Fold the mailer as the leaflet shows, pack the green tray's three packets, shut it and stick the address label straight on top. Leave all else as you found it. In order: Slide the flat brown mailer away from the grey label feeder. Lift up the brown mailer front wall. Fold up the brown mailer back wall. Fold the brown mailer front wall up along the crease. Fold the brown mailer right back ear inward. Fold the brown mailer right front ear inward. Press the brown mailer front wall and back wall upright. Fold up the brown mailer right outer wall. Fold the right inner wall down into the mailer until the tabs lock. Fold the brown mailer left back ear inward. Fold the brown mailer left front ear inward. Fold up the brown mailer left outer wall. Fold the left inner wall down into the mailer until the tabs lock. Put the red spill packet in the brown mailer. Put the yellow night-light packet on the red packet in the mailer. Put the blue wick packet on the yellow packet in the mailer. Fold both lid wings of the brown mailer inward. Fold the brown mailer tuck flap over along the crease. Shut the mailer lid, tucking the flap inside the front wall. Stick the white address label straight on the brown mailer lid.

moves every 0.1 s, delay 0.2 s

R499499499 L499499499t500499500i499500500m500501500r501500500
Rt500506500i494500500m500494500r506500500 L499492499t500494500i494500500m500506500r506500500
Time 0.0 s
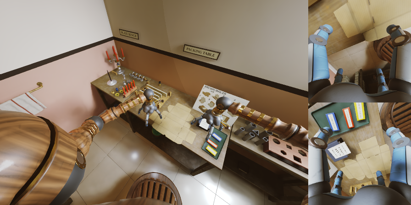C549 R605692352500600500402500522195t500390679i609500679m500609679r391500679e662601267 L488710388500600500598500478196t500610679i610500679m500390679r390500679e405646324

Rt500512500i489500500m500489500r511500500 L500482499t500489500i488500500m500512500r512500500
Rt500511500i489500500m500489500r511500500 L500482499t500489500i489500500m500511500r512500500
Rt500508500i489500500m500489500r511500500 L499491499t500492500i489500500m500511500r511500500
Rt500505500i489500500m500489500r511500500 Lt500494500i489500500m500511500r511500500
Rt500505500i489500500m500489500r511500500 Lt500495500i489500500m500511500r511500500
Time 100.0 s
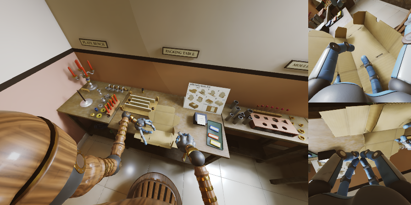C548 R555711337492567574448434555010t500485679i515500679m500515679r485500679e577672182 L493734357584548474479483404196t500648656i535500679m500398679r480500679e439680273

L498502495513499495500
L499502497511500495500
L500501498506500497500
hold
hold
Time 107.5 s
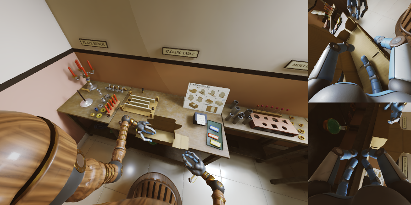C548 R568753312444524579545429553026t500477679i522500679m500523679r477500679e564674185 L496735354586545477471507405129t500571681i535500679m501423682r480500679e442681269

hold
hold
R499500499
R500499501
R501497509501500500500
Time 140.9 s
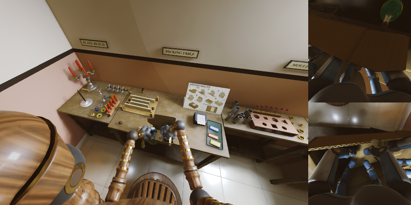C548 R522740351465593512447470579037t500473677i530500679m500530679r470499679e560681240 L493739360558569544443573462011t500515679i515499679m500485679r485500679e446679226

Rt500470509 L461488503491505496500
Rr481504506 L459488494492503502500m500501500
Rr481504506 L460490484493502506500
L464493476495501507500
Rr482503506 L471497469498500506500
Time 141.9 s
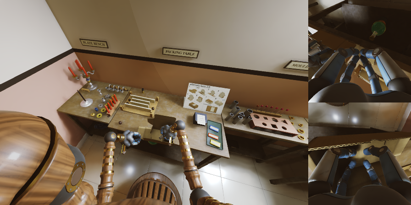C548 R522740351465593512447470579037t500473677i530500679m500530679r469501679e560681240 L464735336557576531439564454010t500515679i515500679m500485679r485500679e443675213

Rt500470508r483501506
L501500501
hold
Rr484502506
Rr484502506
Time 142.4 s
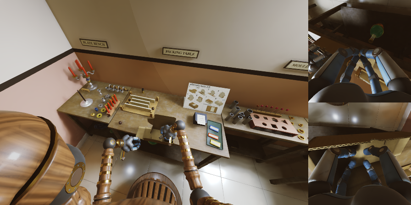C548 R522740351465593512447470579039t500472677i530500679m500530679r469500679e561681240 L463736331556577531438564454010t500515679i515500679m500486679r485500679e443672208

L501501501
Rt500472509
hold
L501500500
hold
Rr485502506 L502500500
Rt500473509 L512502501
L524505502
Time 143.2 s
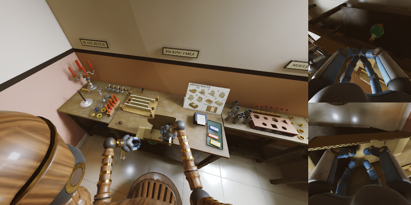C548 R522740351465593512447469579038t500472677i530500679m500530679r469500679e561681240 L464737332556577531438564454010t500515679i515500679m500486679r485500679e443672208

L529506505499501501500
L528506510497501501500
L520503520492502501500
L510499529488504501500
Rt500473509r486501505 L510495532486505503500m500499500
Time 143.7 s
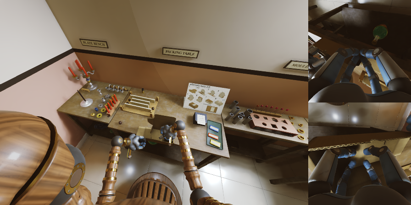C548 R522740351465593513447469579038t500472677i530500679m500530679r469500679e561681240 L476739337556579526437561452009t500515679i515500679m500486679r485500679e443675216

L515494531485504506500
L522493525487503510500
L527492519490502513500m499497501
L527492511492502516500
Rt500474509 L526493504495501517500
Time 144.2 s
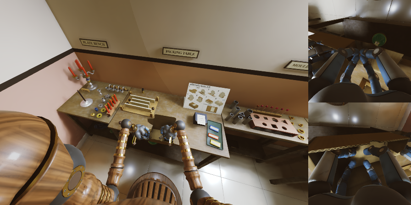C548 R522740351465593512447470579038t500472677i530500679m500530679r470500679e561681239 L485737350546589502427539444009t500515679i514501679m500486678r485500679e444682245

L526494498497501516500i503497501m501500500
Rt500474510 L525495493499501515500i503498501m500501500
Rr487500505 L523497488500500513500i504499501m500501500
R501516496 L520497485501500510500
Rt500473509 L512491490502500506500
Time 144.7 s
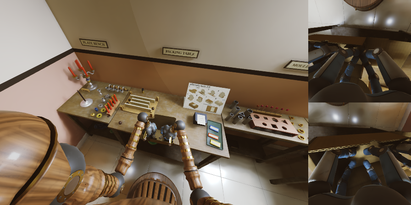C548 R522740350465593512447470579037t500474677i530500679m500530679r469501679e560681239 L497734349519598496419513443011t500515679i514499678m500485679r485500679e448682256

L503482498i502500501
L498478500505500499500
Rr487498505 L495479497509500497500i501501501
Rr488498505 L495481494512500497500i500501501
Rt500472509 L496483494513500497500i499501500
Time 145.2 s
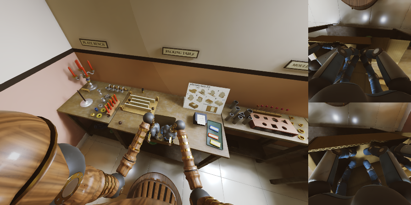C548 R522740350465593511447470579037t500474677i530500679m500530679r469501679e560681239 L499725346515599505418515444010t500515679i516499679m500485679r485500679e447682251

L498489496509500498500
L499496498i499500499
Rt500472508r488497504 L500500500
hold
hold
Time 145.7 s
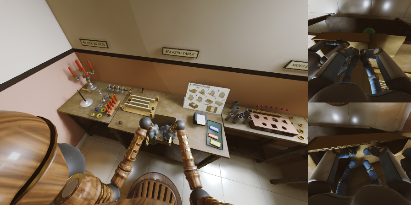C548 R522740351465593512447470579037t500473677i530500679m500530679r470501679e560681240 L498720345517597518419524447010t500515679i515500679m500485679r485500679e444682243

hold
hold
Rr489497505 L491495501506500496500
L482490502511499492500
L478487502513498490500
Rt500474508r489498504 L479487504514498490500
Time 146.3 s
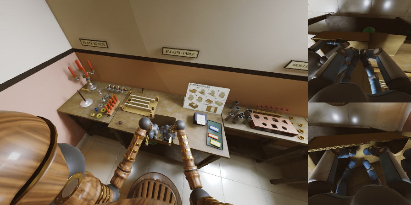C548 R522740350465593512447470579038t500472677i530500679m500530679r470500679e560681239 L495719346521595523420530448010t500515679i515500679m500485679r485500679e441681235

L482490509515498492500
Rt500475508 L485492514515498493500
Rt500475509r490498504 L490495522516498495500
L496498529517497497500
L499500533516497498500
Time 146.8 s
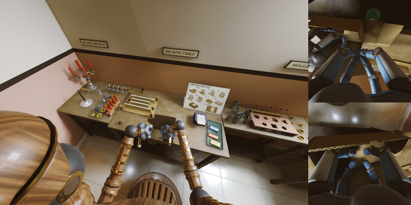C548 R522740351465593512447470579038t500472677i530500679m500530679r469500679e560681240 L486712352534581548428555457010t500515679i515500679m500485679r485500679e437676219

L501500535514498498500
L503501533507499497500
Rt500475509 L505501531501501496500
Rr491497504 L506500530498503495500
L504500525497503495500
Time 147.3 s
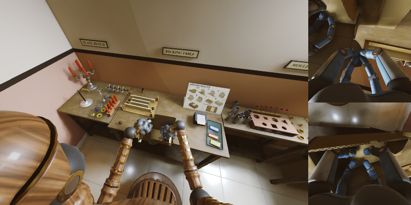C548 R522740351465593512447470579038t500473677i530500679m500530679r469500679e560681240 L486712370535568565433566468010t500515679i515500679m500485679r485500679e438678226

L496500501
L487500475500500499500m499498501
L484500462e493489459
L484500463m500499500
L491500478
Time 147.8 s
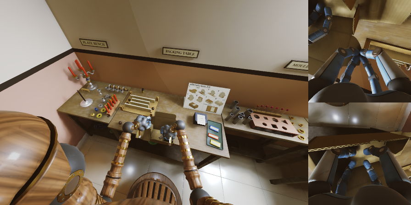C548 R522740350465593512447470579038t500473677i530500679m500530679r470500679e560681239 L483712370541567562435569468010t500515679i515500679m500486679r486500678e438677222

Rr492496504
hold
hold
Rt500476508
hold
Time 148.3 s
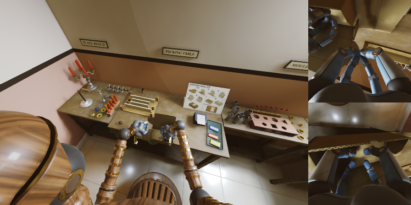C548 R522740351465593512447470579038t500473677i530500679m500530679r470500679e560681240 L480712362541567562436570468010t500515679i515500679m500485679r486500679e437676217

L496502494496499499500t500506500i505500500m500494500r494500500
L488505485489498496500t500508500i508500500m500492500r492500500
L482506480484497494500
Rr492496503 L481507478482497493500
L480507478482497493500
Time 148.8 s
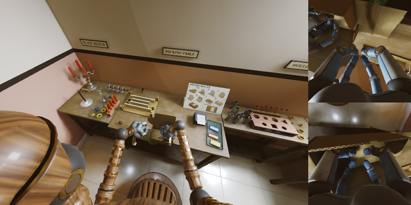C548 R522740351465593512447470579038t500473677i530500679m500530679r470500679e560681240 L475714356544572553440568457024t500522679i521500678m500479679r479500678e437675216

Rr493496503 L481507478482498494500
L481510477482498493500
L479514477483497491500
Rr493495503 L478522476487498488500
L479531477494499484500
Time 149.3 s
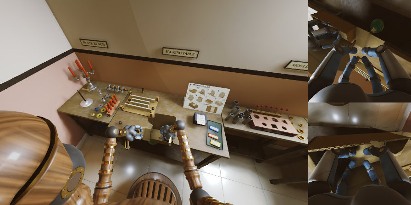C548 R522740351465593512447470579038t500473677i530500679m500530679r470500679e560681240 L465719343553579532453558433026t500523679i523500679m500477679r478500679e438676218

L481537478500498482500
L482539479502498482500
Rr494495503 L486538484503497482500
Rt500477508 L492534493503495483500
L499529500502493484500
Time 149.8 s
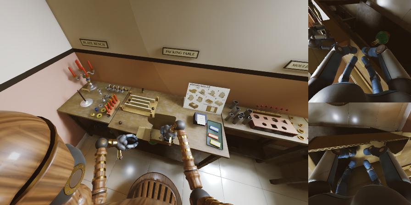C548 R522740351465593512447470579038t500473677i530500679m500530679r470500679e561681240 L456738331575558533477569431026t500523679i523500679m500477679r478500679e440675214

L504524506500491484500
L507521510500490484500
L509521511500490485500
L509521511500489485500
L509520511500489485500
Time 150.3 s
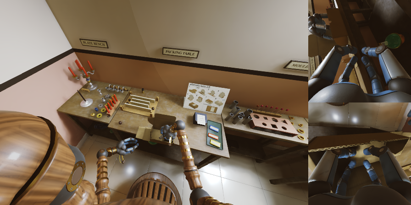C548 R522740351465593512447470579038t500473677i530500679m500530679r470500679e561681240 L458750335583531547511573433026t500523679i523500679m500477679r478500679e443678223

Rr495494503 L507515509500492489500
L504507505
L501502501499499500500
Rr495494502
hold
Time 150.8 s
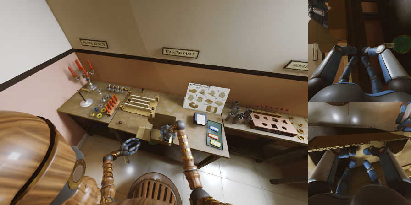C548 R522740351465593512447470579038t500473677i530500679m500530679r470500679e561681240 L460756339581517557531570435026t500523679i523500679m500477679r478500679e445679229

L502500503500500500500
L505500509501500499500
L506500514501500498500
L506499516501500498500
Rr496494502 L505496512501500499500
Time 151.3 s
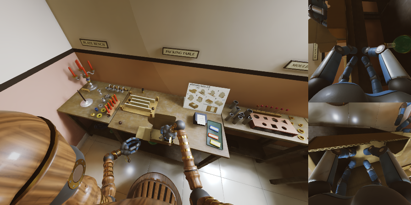C548 R522740351465593512447470579038t500473677i530500679m500530679r470500679e560681240 L462756343581515557532570436026t500523679i523500679m500477679r478500679e444680232

L503489506
L502480501
L504470499500501500500
L508465500499505502500
L513464503498511504500
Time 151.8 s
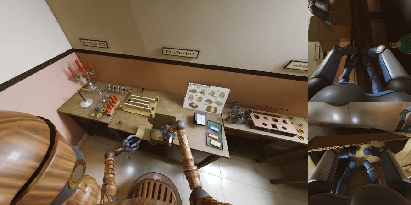C548 R522740351465593512447470579038t500473677i530500679m500530679r470500679e560681240 L463748346581514557532570436026t500523679i523500679m500477679r478500679e445679229

L515467506498516504500
L516474509498518505500
Rr497493502 L517480511498518505500i502498501
L518484512499518505500
Rt500478508 L519487512500519505500i503498502
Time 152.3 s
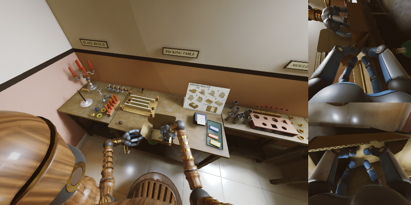C548 R522740351465593512447470579038t500473677i530500679m500530679r470500679e561681240 L471732348592524532507569428026t500523679i521501678m500477679r478500679e442680234

L519489511502518506500
L520491510504517507500
L521494508506517508500
L521495507508516508500
L521496506510515507500
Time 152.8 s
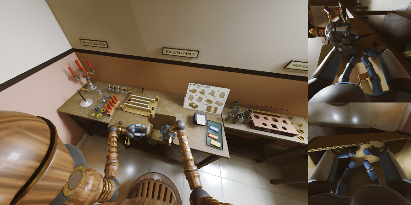C548 R522740351465593512447470579038t500473677i530500679m500530679r470500679e561681240 L481727353593535503475571434026t500523679i523499679m500477679r478500679e442682252

L516498504508511505500
Rr498493501 L508499501504505503500i501500500
hold
hold
hold
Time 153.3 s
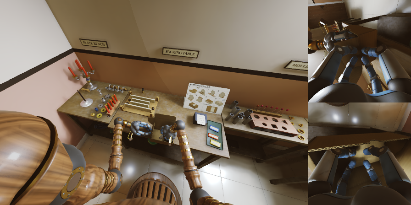C548 R522740351465593511447470579038t500473677i530500679m500530679r470500679e560681240 L487726354590543492459575448026t500523679i523500679m500477679r478500679e444682259

hold
L505500499501498508500
L510500498503497516500
L512500498504497519500
Rr497494502 L512501498504496519500i503500502
L511502498504496518500
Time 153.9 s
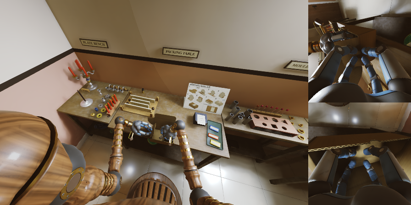C548 R523741351465593511447470579038t500473677i530500679m500530679r470500679e561681240 L489726354582556495449569449026t500523679i521499677m500477679r478500679e443682254

L509503498504496518500i504500503
L507503499503496516500
L505504500502497511500i504500503
L502507501499500500500i504501503
L499510502496502489500r499500500
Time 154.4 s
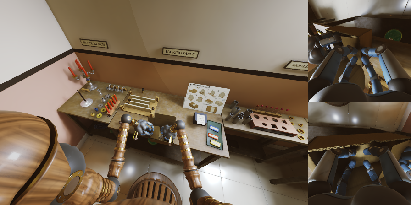C548 R522741351465593511447470579038t500473677i530500679m500530679r471500679e560681240 L491726354561580503433553449026t500523679i522499678m500477679r478500679e443682249

L498512502495502483500i503502502
Rt500477509r496495502 L498512502495502483500i502503501
L499508501497501489500i500504500r500498501
Li498505499
Li496506499
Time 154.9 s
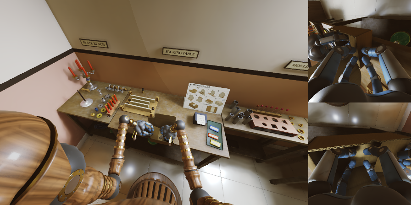C548 R523741351465593511447470579037t500473677i530500679m500530679r471500679e561681240 L491730355576565496443563447026t500523679i527497681m500477679r478501678e444682255

Li495507498r498497501
R501515496t500490506i497500500m500498500r501497501 Li494507497
R503510496t500503503i491500500m500492500r508499500 Li493508497r498497501
R504503496t500509502i488500500m500488500r512499500 Li492509497
R502495498t500508502i488500500m500488500r511499501 Li491509496r498496502
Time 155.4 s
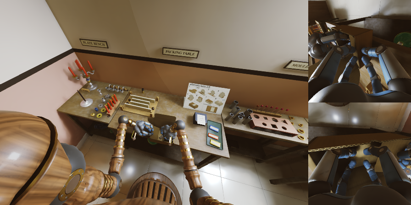C548 R523741350465593511447471579034t500476677i528500679m500529679r472501679e561681240 L491730355577564496445564446027t500523679i528497681m500477679r478501678e443682254

R500487500t500504498i490500495m500491496r509500496 Li490510495m499501500
R499482501t500517490i474500484m500475485r525500484 Li489510495
R499482501t500525484i465500475m500466476r535500475 Li488510494
R498483501500501500500t500496503i506500504m500504504r494500504 Li488511494
R499484501t500503498i494500497m500493497r506500497 Li487511493m498501499
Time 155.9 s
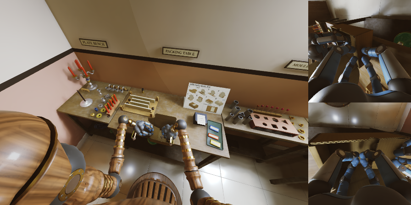C548 R523735349464593511447470579003t500489675i509500674m500511674r490500674e560681239 L491730354577564496444564446027t500523679i528497681m501477679r477500680e443682253

R500490501t500497503i505500504m500505504r495500504 Li486511493
Rt500500501i501500501m500501500r499500501 Li485512492r500498500
Rt500501500m500499500 Li484512492
R500500499t500499500i502500501m500501501r498500501 Li484512491
R499498499501500501500 Li483513491r500499499
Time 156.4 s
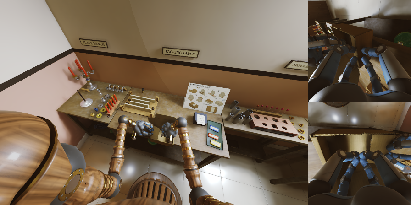C548 R522730350464593511448470580009t500486679i512500677m500514677r487500677e560681240 L491730354577564496444564447027t500523679i527498681m500477679r476499680e443682253

R494489498503500504500m500501501 Li482513490
R488480497504499507500 Li481513490r501499499
R480485499504499507500 Li481513489
R475495503503500506500 Lt500499500i480513489m499501500r501500500
R474503504501500505500 Li479514489
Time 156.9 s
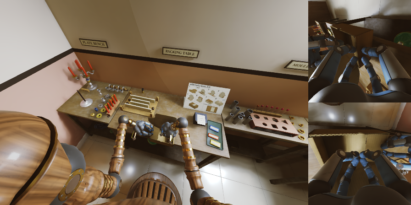C548 R518724350458590515450463578011t500485679i514500678m500515679r486500678e561681238 L491730355577564496444564447027t500523679i527498681m500477679r476499679e443682253

R476509504501499505500 Li479514488r501501499
R485516502501499505500 Li478514488
R494520500501500505500 Li477514487r501501499
R499521500501500505500 Lt500498500m500501500r500500501
R498519500502500506500 Li476514486r500500501
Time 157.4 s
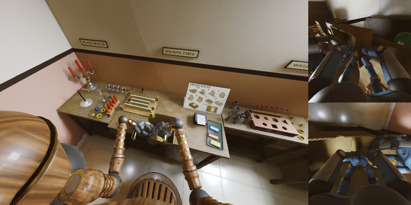C548 R506729352450585516452457577011t500485679i514500678m500515679r486500678e560681238 L491730354577564496444564447027t500523679i527499680m500477679r478500678e443682253

R497517500502500507500t500500501
R496517500502499508500i501500501 L501503497i477513486
R495514500502499508500 L500501497t500498499
R495512500502500507500 L500498496499500499500i477513486
R495509500502500506500m500501501 L500496495i477513486
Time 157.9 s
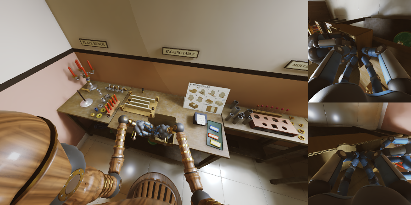C548 R504738352439577517458450575009t500485679i514500678m500514678r486500678e562682237 L491730355577564496444564447026t500524680i524500679m500478679r477500679e443682254

R494508500501500505500i503501502m500502502 L500495496t500496498m500499500
R492505500i504501502m500503502 Lt500495498i482510489r502497499
R490503500500499501500t500497501 L502500498i484509490
R488502500i506501503m502505502 Lt500494497i486508491r503495498
R486502501t500496502i507501504m503506504 Lt500493497i487507492
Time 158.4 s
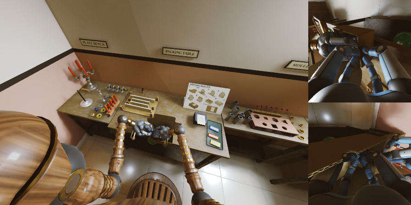C548 R502741353433571519463445575004t500488678i511499677m498512677r485500678e562682237 L489728354576564496444563447029t500525680i517504676m500478679r476503680e443682253

R485502501500500501500i509502505m503507505 Li489506493r504494498
R484502501t500498501m504508505 Lt500492497i490506494r504493498
R485502500t500498501i511505506m505510505 Li491505495r505492498
Ri513506506m506512505 Lt500491496i492504496r505491498
Ri514506507m506512506 Li493504497r506491498
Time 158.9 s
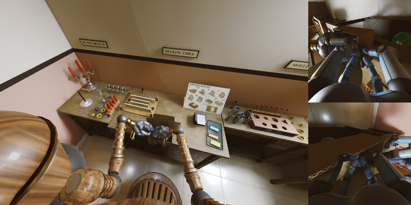C548 R499741354432571519463445575004t500486678i510497676m497510676r484499679e561681238 L488727354576565496443563447029t500525680i517504676m500477679r475504679e443682254

Ri515506507m506512506r501501500 Lt500491496i494504498r506490498
Rm506511505 Li496505499r507491498
Rt500496502i515504507m506511505 Li498505499r507491498
R492501500 L506502498499501500500t500494500i504501502m500505500r507496499
R489501501i516504507m507512505 L505502498497500503500t500496501i506499503r506498500
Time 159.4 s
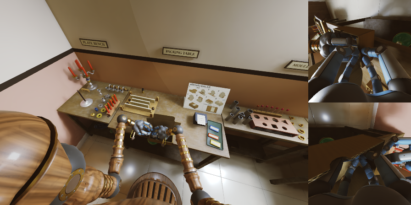C548 R498741354432571519463444575006t500487678i512500677m499513678r485500679e561681238 L488727354576564495444563446025t500521678i516501676m500477679r476502679e443682253

R489500501i514502506 L503501498496500505500t500500501m500502499r504499499
R489500500501499500500t500495503 L502501498496500506500t500495497i493499497m500509495r511500495
Rt500495503 L503501498496500504500t500494496i489499496m500509495r512498494
Rt500494503 L504501497t500495498i492500498m500506498r509498496
Ri514503506 L504503497
